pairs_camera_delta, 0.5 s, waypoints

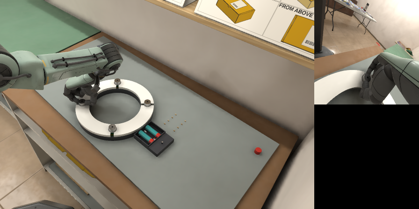R -288 -6 963, -5 69 72, -97 -22 14, 11, tips 22 34 129, 23 76 131, 8 52 88, -14 48 79. Base. Camera 1510, 5 -69 -72

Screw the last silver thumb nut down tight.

position x=+1 y=+1 z=+0 rotation rx=-0.9 ry=+12.0 rz=+12.4 grip=-11 thumb thumb_x=+2 thumb_y=+17 thumb_z=-7 index index_x=+4 index_y=-17 index_z=-9 middle middle_x=+0 middle_y=+0 middle_z=-8 ring ring_x=+0 ring_y=+0 ring_z=-6
